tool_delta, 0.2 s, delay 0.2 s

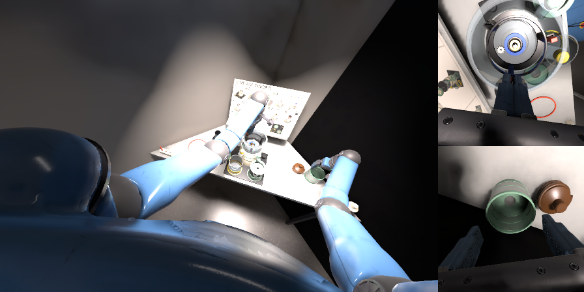R 609 796 359, 10 98 18, -88 0 48, 94. L 177 650 537, -1 100 1, -74 0 -67, 5. Base. Camera 1715, 0 83 55, 100 0 0

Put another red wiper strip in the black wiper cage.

R500500500 L500501511500500500495 B500500500
